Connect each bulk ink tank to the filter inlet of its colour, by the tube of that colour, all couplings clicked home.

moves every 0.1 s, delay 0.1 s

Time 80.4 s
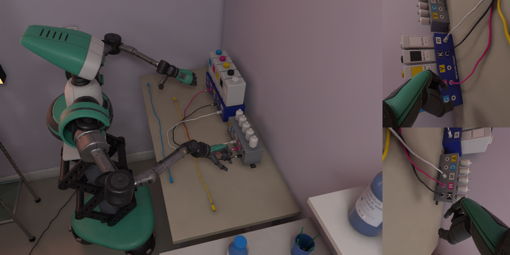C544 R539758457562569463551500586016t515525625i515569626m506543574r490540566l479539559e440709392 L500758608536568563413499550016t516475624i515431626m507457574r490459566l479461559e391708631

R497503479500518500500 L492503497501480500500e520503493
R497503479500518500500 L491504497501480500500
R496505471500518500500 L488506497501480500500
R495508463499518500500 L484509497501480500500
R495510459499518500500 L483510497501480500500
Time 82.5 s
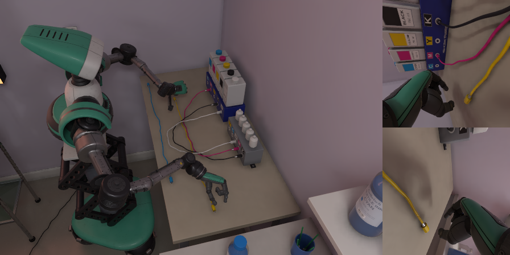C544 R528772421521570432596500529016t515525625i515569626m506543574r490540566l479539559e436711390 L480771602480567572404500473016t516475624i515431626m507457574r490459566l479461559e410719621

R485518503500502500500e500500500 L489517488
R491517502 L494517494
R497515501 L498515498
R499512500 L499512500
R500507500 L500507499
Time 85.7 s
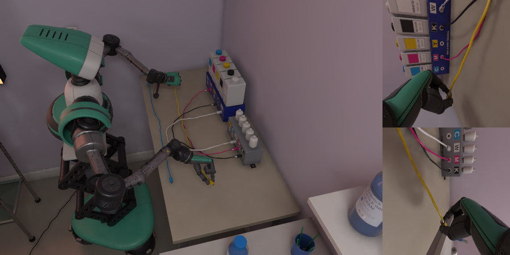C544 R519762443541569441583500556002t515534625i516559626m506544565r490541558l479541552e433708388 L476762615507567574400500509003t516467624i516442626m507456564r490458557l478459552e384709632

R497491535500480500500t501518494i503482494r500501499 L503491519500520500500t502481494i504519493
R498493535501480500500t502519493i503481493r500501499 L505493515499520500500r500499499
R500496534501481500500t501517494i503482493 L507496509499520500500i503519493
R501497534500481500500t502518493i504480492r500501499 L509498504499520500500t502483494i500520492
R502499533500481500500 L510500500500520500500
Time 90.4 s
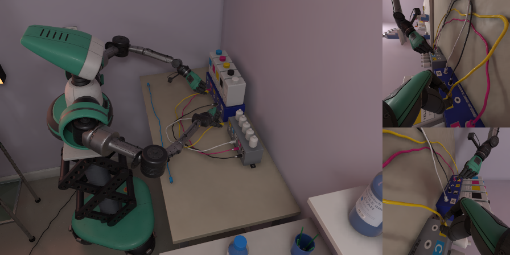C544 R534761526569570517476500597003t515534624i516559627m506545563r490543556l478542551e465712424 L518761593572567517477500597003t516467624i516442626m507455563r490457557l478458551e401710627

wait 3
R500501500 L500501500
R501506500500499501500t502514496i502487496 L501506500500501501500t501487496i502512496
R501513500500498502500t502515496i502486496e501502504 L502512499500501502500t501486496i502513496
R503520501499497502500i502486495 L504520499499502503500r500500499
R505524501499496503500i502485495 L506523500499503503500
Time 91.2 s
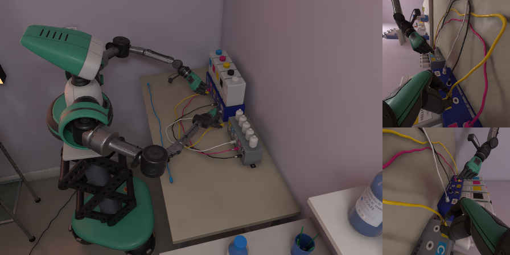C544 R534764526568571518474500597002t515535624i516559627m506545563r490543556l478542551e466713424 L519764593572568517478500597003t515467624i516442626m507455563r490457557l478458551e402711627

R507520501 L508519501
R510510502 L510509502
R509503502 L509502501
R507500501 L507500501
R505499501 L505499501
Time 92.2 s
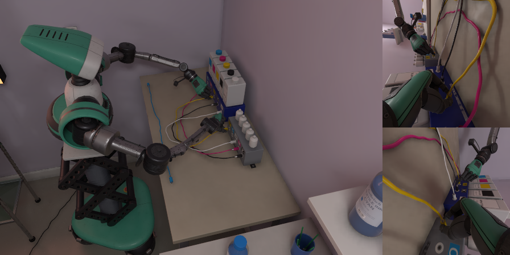C544 R541772528566573520471500596002t516535625i515559627m506545563r490543556l478542551e467718431 L525771594570570514480500598003t515466624i516442627m507455563r490457556l478458551e410717622

R506500501t500517494i503483494m500500499 L505500502t501483494i503518493
R507500501t500520493i503480493 L506501502t501481493i504520492
Rt500522491i504478491 L505501502t501478492i504522491
Rt500524490i504475490 Lt501476491i504524490
Rt500526488i505473488 Lt501474489i503527488
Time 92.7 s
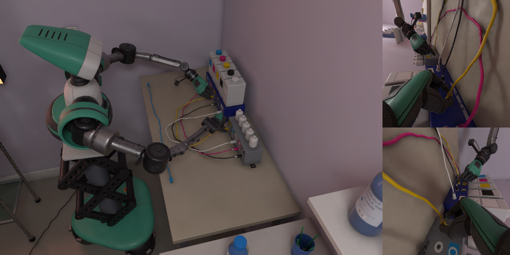C544 R542771528565573520471500596001t517535625i515559627m506545563r490543556l478542551e467719433 L527771594570570514480500598002t517466624i518442626m507455563r490457556l478458551e411717621

Rt501527488i504472487
Rt500526489 Lt500475489
hold
hold
R505500500t501529487i506470486 L504501503501501499500t500474489i506530486
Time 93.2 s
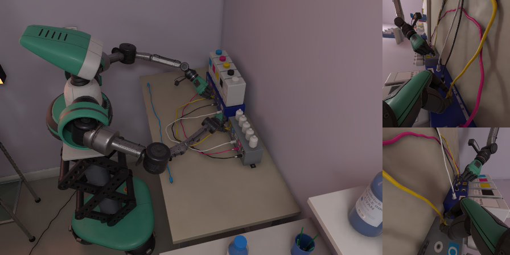C544 R542771528565573520471500596001t517536624i516559626m506545562r490543556l478542551e467719433 L527771594570570514480500598001t517465624i516442626m507455563r490457556l478458551e411717621

R506500500500501501500t501530486i506469485 L505501504501502499500t500473488i506531485
R507500500 L507501505500502499500t500472487i506532484
R508500500i506468485 L508501506500501499500
R508500499 L509501506
R509500500500500500500 L511501506
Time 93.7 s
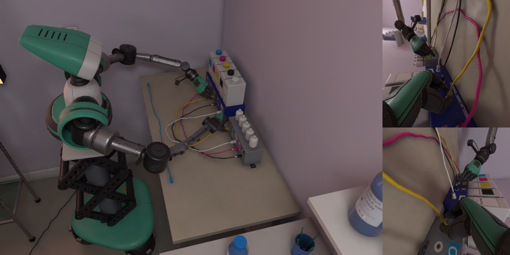C544 R542771528565574520471499596001t517536624i516559627m506545562r490543556l478542551e467719433 L527771595571569512484500599001t518464624i516441626m507455563r490457556l478458551e412718620

R511501500 L511501506
R512501500 L511501506t501473488
R512502499 L510502505
R513501499 L508501505
R515502499
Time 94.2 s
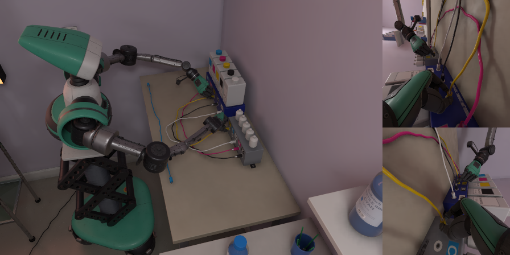C544 R543771528564574520470499595000t518537624i516560627m506545562r490543556l478542551e468719434 L528771595571569512484500599001t518464624i517441627m507455563r490457556l478458551e413719619

R516502499t501528487i506466483
hold
hold
hold
R507501500 L504501503
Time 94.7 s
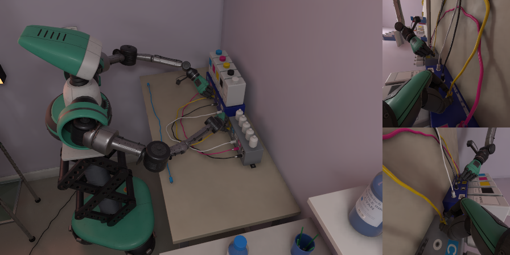C544 R544771528564574521470499595000t519537624i516560627m506545562r490543556l478542551e468720436 L528771595571569512484500599001t518464624i517441627m507455563r490457556l478458551e413719619

R502500500 L500501500
R499500501 L498500499e494494505
R496499501 L496500497
Lt502475489i505529486
Lt501478492i504525489
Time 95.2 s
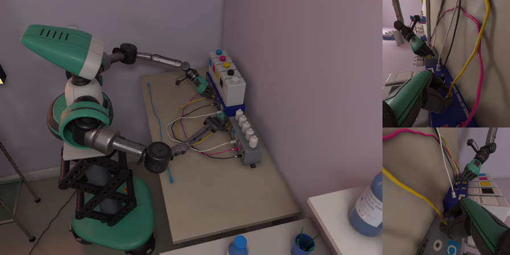C544 R543771528564574520471500596001t517536624i515559627m506545562r490543556l478542551e468718434 L528771595572569513483500599001t517465624i516442626m507455563r490457556l478458551e411717620

L497499498t502475490i505527487
Lt503472488i506530486
Lt503470487i506531485
R498499501e501496500 L497500499
R498500501e501495502 Li506530485
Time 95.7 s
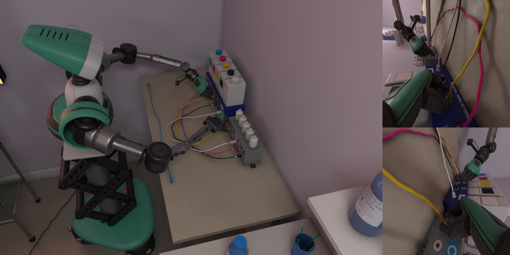C544 R543771528564574520471499596001t517536624i516559627m506545562r490543556l478542551e467718433 L528771595572569513483500599002t516466624i516443626m507455563r490457556l478458551e411717621

Re499494503 Le500497497
Re497494504 Le500494496
R497499500e496494505 L497499498e500493495
R497498500e497496503 L497499498e500495496
hold
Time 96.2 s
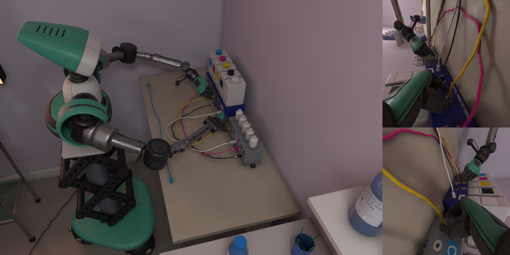C544 R543771528565574520471500596001t517536624i516559627m506545562r490543556l478542551e467715435 L528771595572569513483500599002t516466624i516443626m507455563r490457556l478458551e411715619

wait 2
Lt504470486
hold
R498499500t502521492i505476491 Lt503478492i504522491
Rt500506498i501493498 L498499499t501494498i501507498
R499499501t500499500i500501500 Lt500501500i500499500
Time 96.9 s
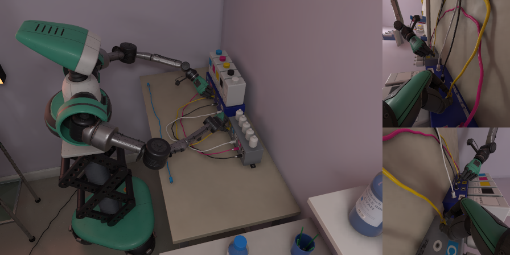C544 R543771528565574520471499596001t517536624i515559627m506545562r490543556l478542551e466715435 L528771595572569513483500599002t516466624i516442626m507455563r490457556l478458551e411715618

R499498501t500499500i500501500 L499499499t500501500
R498496500t500499500i500502500 L498497499t500501500i500498500
R495490499t500499500i500502500 L495490499t500501500i500498500
R492483497t499495499i499506499m500500502r500499502l500499501 L490482499t500505499i499493499m500500502r500501502l500501501
R486474494t498491500i499509499m500499505 L484474499t499509500i499491499m500502504r500501504l501502503
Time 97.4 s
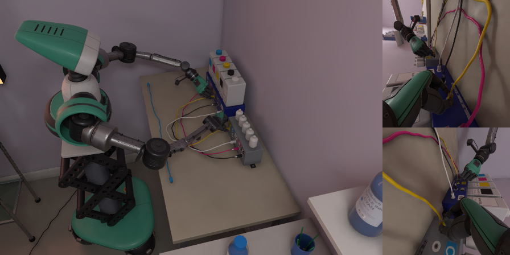C544 R543770529564574520471499596005t517533625i515561627m506545562r490543556l478542551e466714435 L527770594571569512483500599006t516469625i516440626m507455563r490457556l478458551e411714619

R481470491500501500500t498493500i499507499m500497506r500498506l500498505 L478471501500499500500t499506500m500501507l501502506
R480474486499505500500m500499507r500499504l500499504 L476475504500496500500m499500504r500501506l500501504
R480483483499509500500i500500499 L475484508500491500500i500499500m499500502e474479516
R482492483500513500500i500499500m500501504r500500502l501500502e492484478 L476492511501486500500t500499500m500500502r500501505l500500502
R483497482500517500500e491492480 L476496514501483500500m500500502r500501503
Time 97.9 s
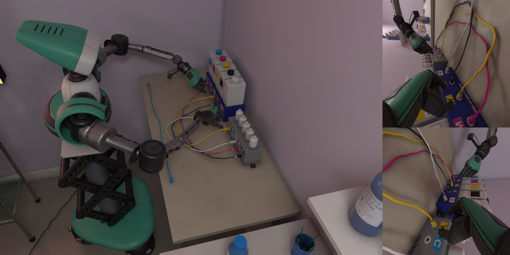C544 R533757523566574515477501597016t516525624i515569625m507543570r490541561l478540556e464705423 L516758596571568517477500597017t515475624i515431626m506456569r490459563l478460556e399705627

R483499480500518500500m500500502r500500502l500500502 L474499515501482499500m500500502r500500502
R482501478500519500500m500500502r500500502l500500502 L472501515500482500500m500500502r500500501l500500502
R482500476500519500500 L471500516500481500500m500500502
R481500475500519500500r500500502 L470500518500480499500m500500502
R481501474500519499500l500500501 L469500519501480499500m500500502l501501501
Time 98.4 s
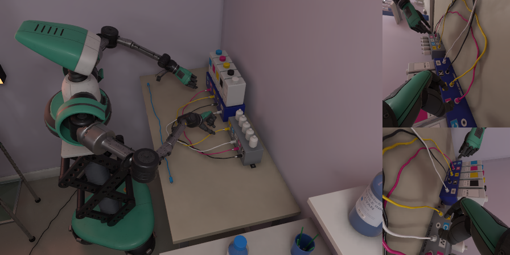C544 R525757512568574496505500600016t515525624i515569626m507543573r490541564l478539558e458706413 L503757603564568536451499587016t515475624i515431626m506457571r490460566l478460558e385698632

R481501474500520499500 L470500519501480499500m500500502
R481501475499520500500 L472500519501480499500
R482502476499520500500 L473501518501481499500
R483502477499519500500r500499501 L474501517501481499500
R484503478499519500500 L475502516501480500500
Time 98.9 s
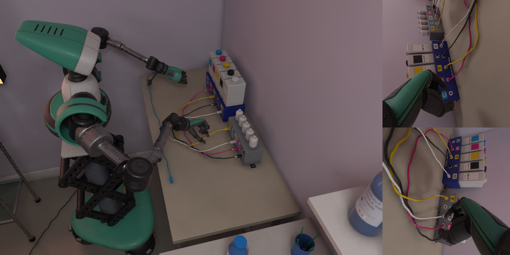C544 R515757497562573471542500591016t515525624i515569626m507543574r490541566l478539559e453709407 L486757614546566559422499562016t515475624i515431626m507457574r490460566l479461560e372700633

R485503479499520500500e501501501 L477502515501480500500
R485503480499520500500 L479503515501480500500
R485503480499520500500 L479503516501480500500
R485505479499519500500 L478504517501481500500
R480507472499519500500 L472506521501481500500
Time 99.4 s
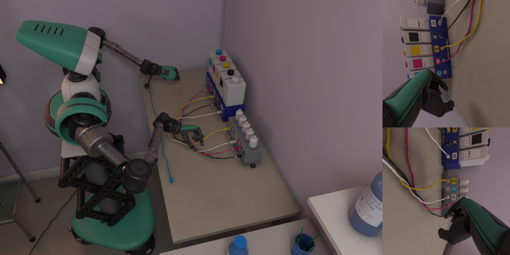C544 R506759485549573452570499571016t515525624i515569626m507543574r490540566l478539559e452711406 L473759623523566572405499531016t515475624i515431626m507457574r490460566l479461560e368700633

R475509464499519500500 L465508526501481500500
R472511461499519500500 L460510528501481500500
R473513463499519500500 L460511526501482499500
R477513467499519501500 L462512523501482500500
R481513472499517501500 L465511520501483500500
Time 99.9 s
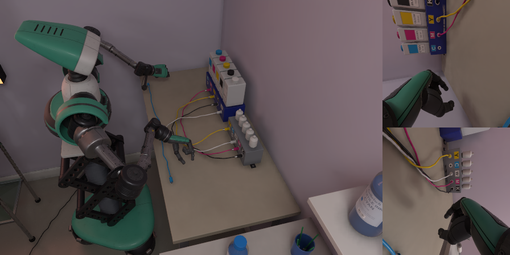C544 R495763469533573440588498547016t515525624i515569626m507543574r490540566l478539559e447713401 L456762634501565576400500502016t515475624i515431626m507457574r490460566l479461560e360698632

R486511478499514501500 L472509515500487500500
R489508484499510501500 L479507510500490500500
R494504492499506501500 L488504505
hold
hold
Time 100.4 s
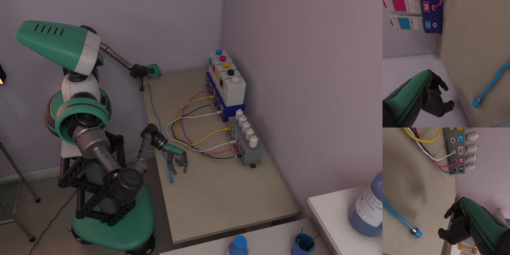C544 R486768456516572433597499523016t515525624i515569626m507543574r490540567l478539559e444715399 L440767642483564575403501477016t515475624i515431626m507457574r490460566l479461560e355697632

hold
hold
R493505500500499500500 L495505495
R485511501e500502501 L488511490500499500500
R476519502499499500500 L482519485
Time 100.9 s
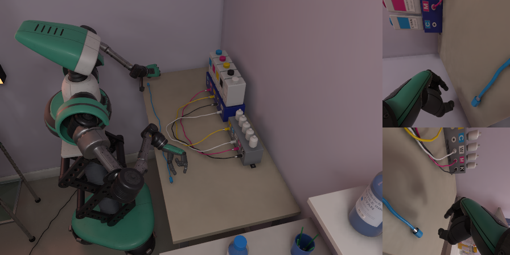C544 R485769456516572433597500523016t515525624i515569626m507543574r490540567l478539559e444715400 L439768642483564575403500477016t515475624i515431626m507457574r490460566l479461560e355697632

R473523503499498500500 L480524483
R480524502 L486525487
R490520501 L493521494
R497516500 L498515498500499501500
R500510500 L500510499
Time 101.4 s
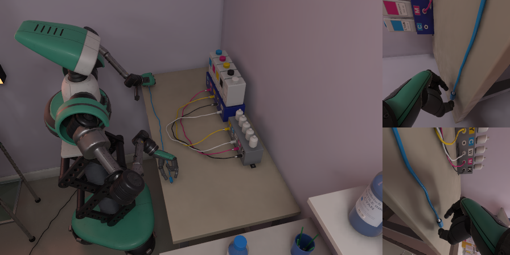C544 R475779457517571432597500525016t515525624i515569626m507543574r490540566l478539559e444720401 L432779636482564575403500476016t515475624i515431626m507457574r490460566l479461560e358700632

R500505500 L500505500
hold
Ri501500500
Rt502500500
Rt502503500i501496500 Lt501498500i501504500
R500502500t502505500i501494500 L499501500t501495500i501506500
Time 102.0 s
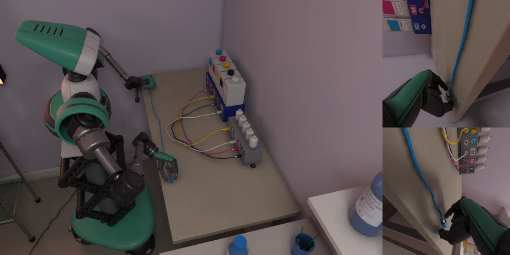C544 R475782457518571432597500525016t514525624i514569626m507543574r490540566l478539559e444721402 L432781635481564575403500476015t514474624i514431625m507457574r490460566l479461560e359701632

R500501500 L499500499499501500500
Rt501505500i501492499 Lt501495500i501507500
Rt501505500i501491499 Lt501496500i501507500
L500501500500500501500t501496500i501507500
Rt501505500i501493500 Lt500496500i501509499
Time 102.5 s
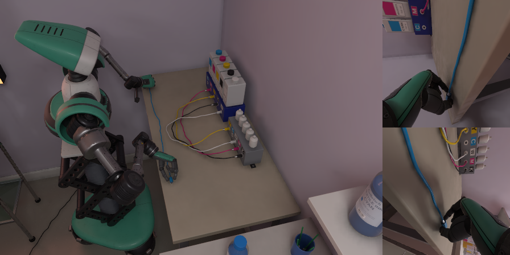C544 R475781457518571432597499525007t514531624i515564626m507543574r490540567l478539559e444721402 L432781635482564575403501477007t515468624i515437626m507457574r490460566l479461560e359700632

Rt501505500i501493500 L499501500t500496500i501509499
Ri501492499 Lt500501500
Rt501501499i501494498 Lt501494498i502510497m500500499r500500499l500500499
R500501499t501507497i502488496m500500499r500500498l501500499 L500500500t502487495i503515494m500500497r500500497l500500498
R504497501t502514495i503482493m500500497r500500497l501500497 L505497500t502481493i503519492l501500497
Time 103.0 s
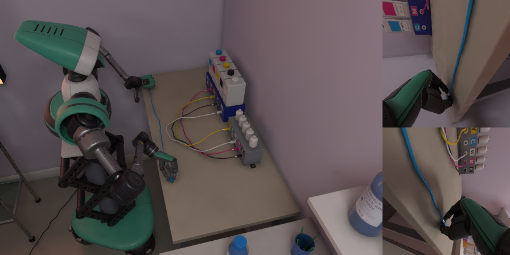C544 R475781458518571432597499525003t515534625i515561627m507543574r490540566l478539559e444721402 L432781635482564575403500477003t515467624i516441626m507457574r490460566l479461559e359701632

R509491504t502518494i504480493 L511491501i503518493m500500497r500500497
R515481508t502516495i503484494m500500497r500500497 L519483502t502485495i503515495m500500497r500500497l501499497
R520475511500499500500t501510497i501490497m500500497r500500497l500500498 L524477502500501500500t501491498i502510497m500500497r500500497
R525472513500495500500t501508498i500492498m500500497l500500498 L527473504500504500500t501492498i502509497m500500497r500500497l500500498
R529473514500491500500m500500497r500500497l500501498e508485501 L528471506500508500500i501509497m500500497r500500497l500500498
